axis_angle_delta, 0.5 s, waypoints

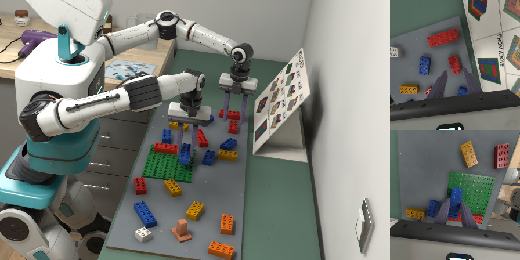R 436 11 63, 0 0 -100, -100 0 0, 30. L 585 275 63, 0 0 -100, 99 -16 0, 48. Base. Camera 517 -1508 1024, -3 87 -50, 99 9 9

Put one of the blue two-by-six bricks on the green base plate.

right position: 0.0 -0.1 -0.2; rotation: -0.76 -0.58 0.29 0.4; gripper: 2.0
left position: 0.2 0.1 -0.1; rotation: -0.09 0.03 1.00 0.6
base: 0.0 0.0 0.0
